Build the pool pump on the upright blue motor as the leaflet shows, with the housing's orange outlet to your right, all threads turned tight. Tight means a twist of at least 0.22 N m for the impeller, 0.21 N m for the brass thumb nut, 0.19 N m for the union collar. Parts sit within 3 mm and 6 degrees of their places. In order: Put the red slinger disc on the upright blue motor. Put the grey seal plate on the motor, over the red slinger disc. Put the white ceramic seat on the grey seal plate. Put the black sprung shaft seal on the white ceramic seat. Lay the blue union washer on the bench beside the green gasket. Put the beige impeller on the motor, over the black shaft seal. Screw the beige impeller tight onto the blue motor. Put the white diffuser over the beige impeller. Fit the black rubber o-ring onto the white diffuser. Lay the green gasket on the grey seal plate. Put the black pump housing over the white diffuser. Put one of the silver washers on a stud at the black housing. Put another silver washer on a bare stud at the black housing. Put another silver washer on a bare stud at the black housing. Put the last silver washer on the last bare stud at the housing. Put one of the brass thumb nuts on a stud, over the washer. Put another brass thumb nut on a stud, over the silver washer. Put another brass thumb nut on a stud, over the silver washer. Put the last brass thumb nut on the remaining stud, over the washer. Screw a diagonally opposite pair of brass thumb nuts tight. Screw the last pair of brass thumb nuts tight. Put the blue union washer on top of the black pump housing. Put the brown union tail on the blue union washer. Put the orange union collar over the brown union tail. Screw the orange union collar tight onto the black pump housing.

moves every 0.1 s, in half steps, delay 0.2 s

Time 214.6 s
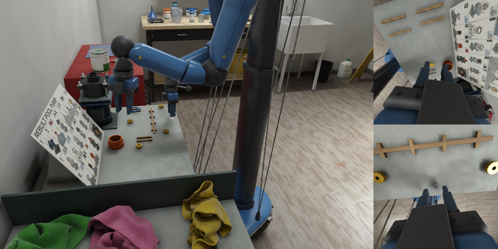C530 R481676579500600500474500597035e546584612 L443620481492600499404493525032e523586491

R500526502
R500514502
R500504500
hold
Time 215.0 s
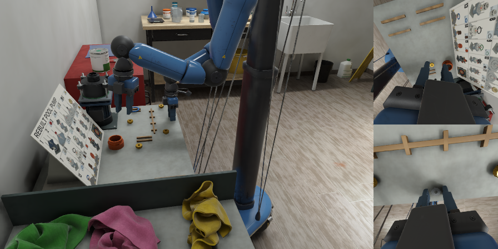C530 R481682579500600500474500597035e544585611 L443620481492600499404493525032e523586491

hold
R500500500500500500484
hold
hold
hold
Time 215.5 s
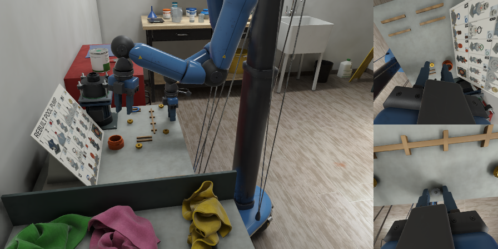C530 R481682579500600500474500597031e544585611 L443620481492600499404493525032e523586491

hold
hold
R500500500500500500495
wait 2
R484476501
R464452504
R440436505
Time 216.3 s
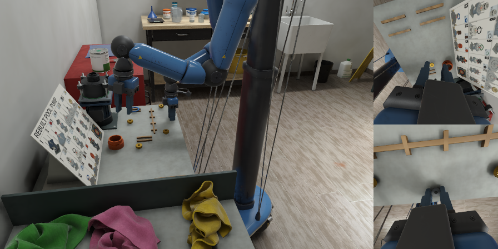C530 R481681579500600500474500597023e544585610 L443620481492600499404493525032e523586491

R422426506
R410420507
R408420507
R406420507
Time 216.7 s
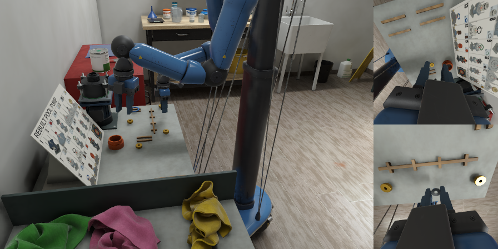C530 R467666580500600500474500597023e538587605 L443620481492600499404493525032e523586491

R406422509
R406420509
R408420507
R408420507
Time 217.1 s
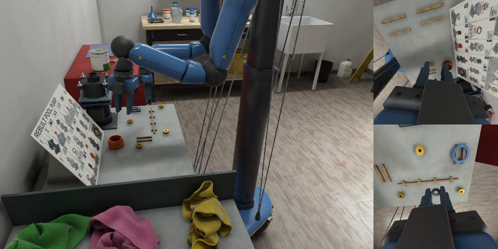C530 R446649582500600500474500597023e521589599 L443620481492600499404493525032e523586491

R408422507
R406422507
R406422509
R406428507500500504500
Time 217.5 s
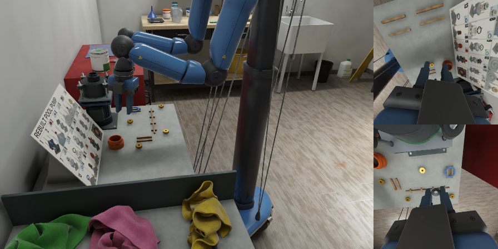C530 R425631584500600500474500597023e500586596 L443620481492600499404493525032e523586491

R412440507498500508500
R440470505500500504500
R468496504502500498500
R486506501500500496500
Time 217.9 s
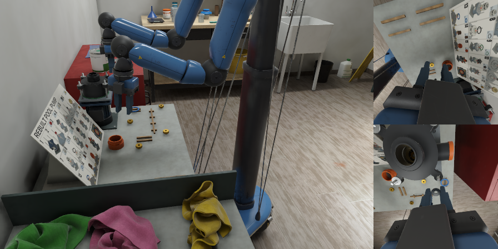C530 R405617585497600499474500597023e482580595 L443620481492600499404493525032e523586491

R492504500
R494502500
R496502500
R498502500
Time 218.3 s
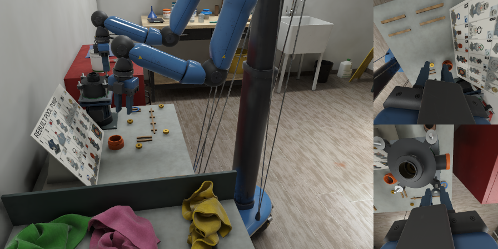C530 R402618585500600500474500597023e479578594 L443620481492600499404493525032e523586491

hold
hold
hold
R500500500
hold
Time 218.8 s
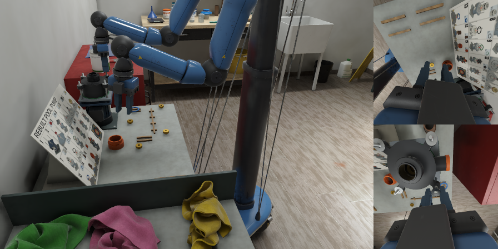C530 R402618585500600500474500597023e479578594 L443620481492600499404493525032e523586491

hold
R500508502
R500514502
R502512500
R502504500
hold
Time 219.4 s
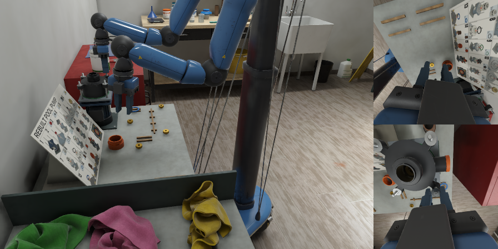C530 R401620586500600500474500597023e479579595 L443620481492600499404493525032e523586491

hold
R500508500
R500518500
R500520500
R500516500
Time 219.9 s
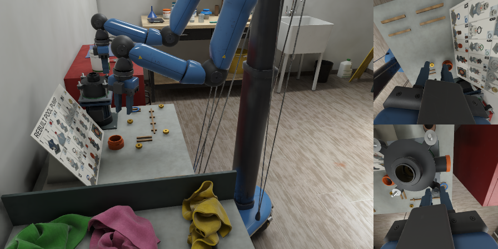C530 R402622586500600500474500597023e480579595 L443620481492600499404493525032e523586491

R500510500
hold
hold
R502500500502500498519
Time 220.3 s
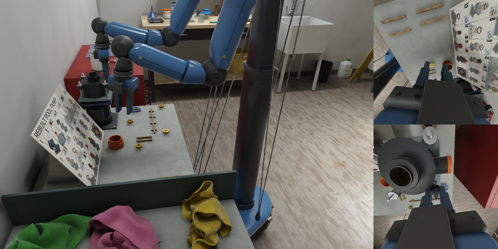C530 R401625586500600500474500597023e480579595 L443620481492600499404493525032e523586491

hold
R500500500500500500500
hold
hold
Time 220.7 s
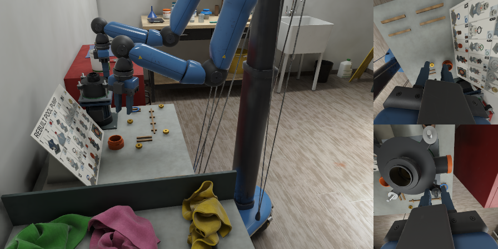C530 R401625586500600500474500597041e480579594 L443620481492600499404493525032e523586491

hold
R512494497
R532484494
R558492491
R586520490
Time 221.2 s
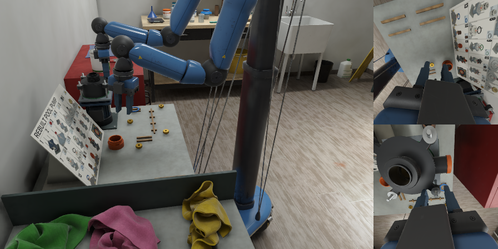C530 R405623585500600500474500597042e483580594 L443620481492600499404493525032e523586491

R601544487
R607556482
R605560477
R601562471
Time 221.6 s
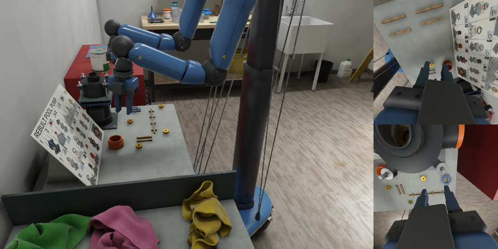C530 R422630583500600500474500597042e503587596 L443620481492600499404493525032e523586491

R596564463
R594564453
R587564441
R579564432
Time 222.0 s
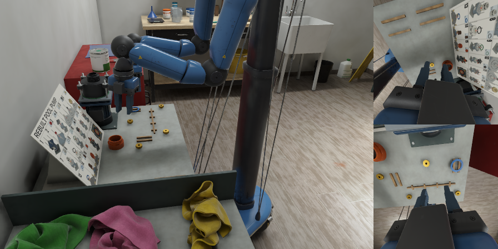C530 R445644575500600501474499597042e523589600 L443620481492600499404493525032e523586491

R572562424
R568562418
R564560419
R558558421
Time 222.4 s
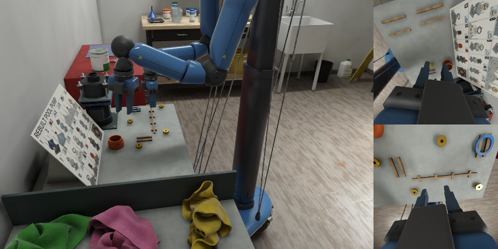C530 R462658560500600501474499597042e528589604 L443620481492600499404493525032e523586491

R547554433
R534546452
R519532473
R505514488
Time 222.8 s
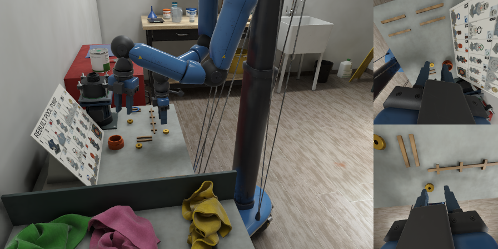C530 R474670545500600501474499597042e524589602 L443620481492600499404493525032e523586491

hold
hold
hold
hold
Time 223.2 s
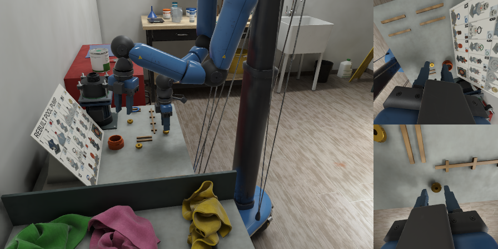C530 R476673542500600501474500597042e523589601 L443620481492600499404493525032e523586491

R500516500
R500532502
R500532502
R500526500
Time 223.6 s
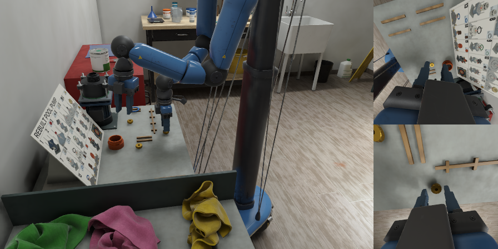C530 R476677543500600500474500597042e522589600 L443620481492600499404493525032e523586491

R500514500
hold
hold
R502500500498500500472
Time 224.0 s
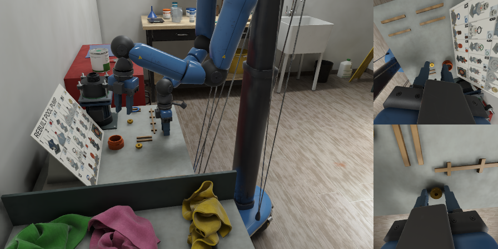C530 R475680543500600500474500597042e521589599 L443620481492600499404493525032e523586491

hold
hold
hold
hold
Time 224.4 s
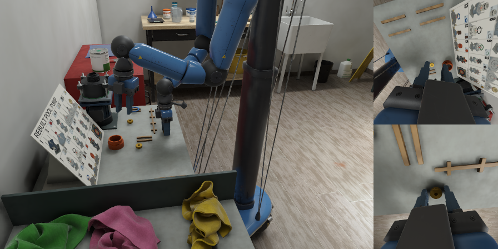C530 R476681543500600500474501597032e522589600 L443620481492600499404493525032e523586491

hold
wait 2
R480476495
R457452490
R431438484
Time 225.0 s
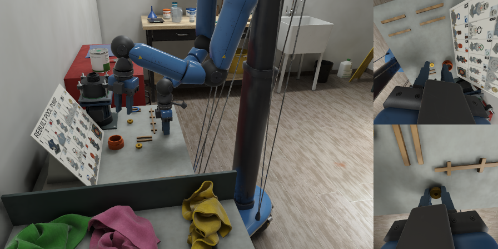C530 R475680543500600500474500597027e521589599 L443620481492600499404493525032e523586491

R413434479
R401430475
R399430477
R397430481
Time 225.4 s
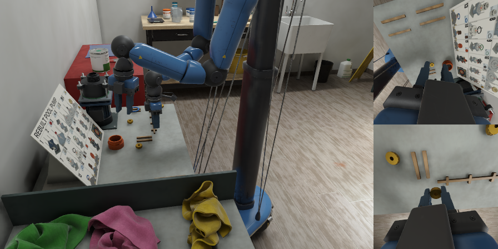C530 R459666539500600499474501597027e513588592 L443620481492600499404493525032e523586491

R397428485
R398428493
R398428501
R398428511
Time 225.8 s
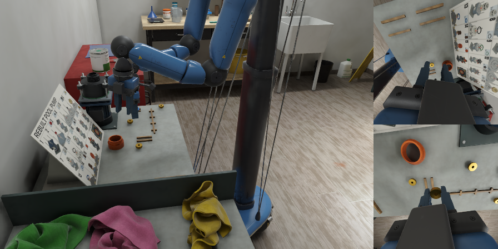C530 R436650535500600499474501597027e497584582 L443620481492600499404493525032e523586491

R399426519
R401428527
R402430535
R404430541
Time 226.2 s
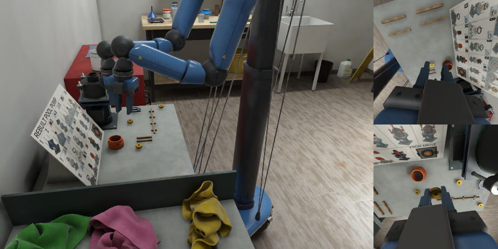C530 R413634538500600499474501597027e481576577 L443620481492600499404493525032e523586491

R406432545
R408438545
R414450543
R439476529
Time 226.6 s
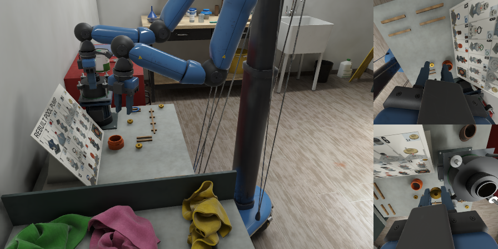C530 R392620547501600499474501597027e463565577 L443620481492600499404493525032e523586491

R467502516
R484508509
R492504504
R496502502
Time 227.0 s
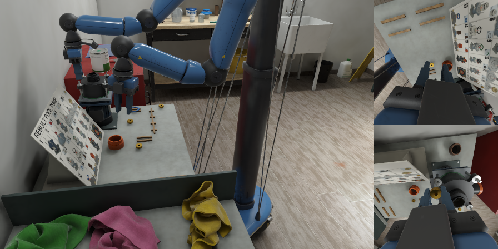C530 R380616553501600499474501597027e456557578 L443620481492600499404493525032e523586491

R496502500
hold
R498500500
hold
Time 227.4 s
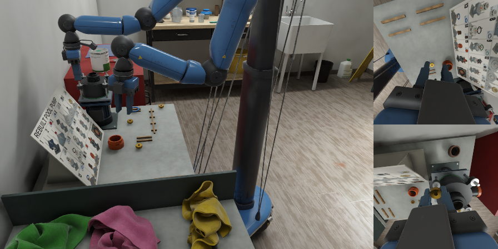C530 R379617553500600499474501597027e455556578 L443620481492600499404493525032e523586491

hold
hold
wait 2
R502508502
R502516502
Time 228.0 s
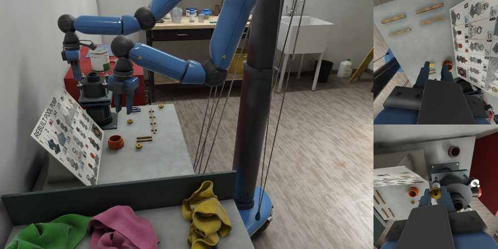C530 R379617553500600499474501597027e455556578 L443620481492600499404493525032e523586491

hold
R500502500
hold
hold
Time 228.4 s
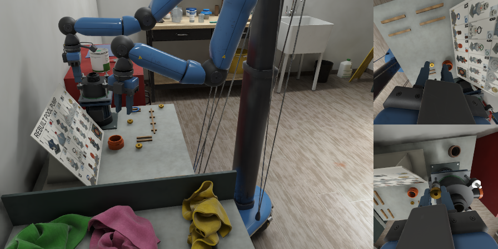C530 R379619553500600499474501597027e455556578 L443620481492600499404493525032e523586491

R500508500
R500518500
R502514500
hold
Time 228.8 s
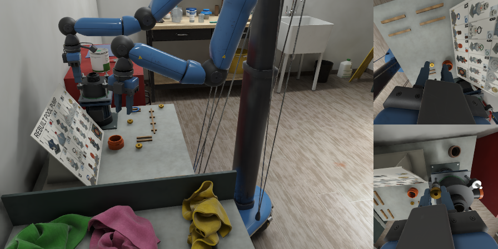C530 R379621553500600499474501597027e454556578 L443620481492600499404493525032e523586491

hold
R502502500500500500515
hold
hold
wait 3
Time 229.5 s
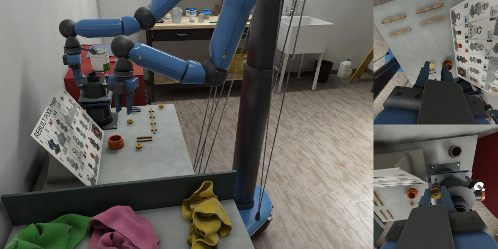C530 R379622553500600499474501597033e454556578 L443620481492600499404493525032e523586491

R502482502
R508454502
R528444509
R559456517
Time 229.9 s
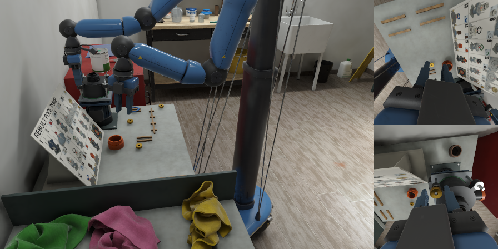C530 R379619553500600499474501597042e456557578 L443620481492600499404493525032e523586491

R585472524500500500500
R604490527498500504500
R614512530498500506500
R612536530
